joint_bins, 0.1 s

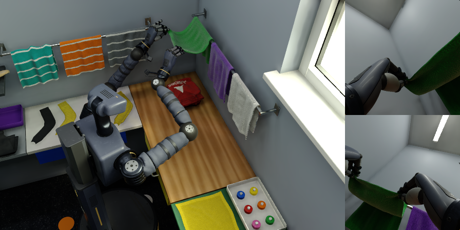R joints 97 0 -73 89 -24 -65 79, 604 164 1287, 96 26 -4, 1 9 100, 0, tips 15 43 125, 22 52 126, 4 50 125, -12 47 121, -28 49 109. L joints 60 46 -14 101 8 -28 40, 660 358 1286, 100 -1 -4, -4 0 -100, 0, tips 16 -40 124, 22 -50 126, 5 -47 125, -12 -46 122, -28 -88 110. Torso joints 550. Base. Camera -293 -1085 2397, 39 57 -73, 82 -57 -1

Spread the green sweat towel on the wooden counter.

128 128 128 127 128 128 128 0 128 128 128 128 128 128 128 128 128 128 128 128 128 128 128 128 128 128 127 128 128 128 0 128 128 128 128 128 128 128 128 128 128 128 128 128 128 128 128 108 128 128
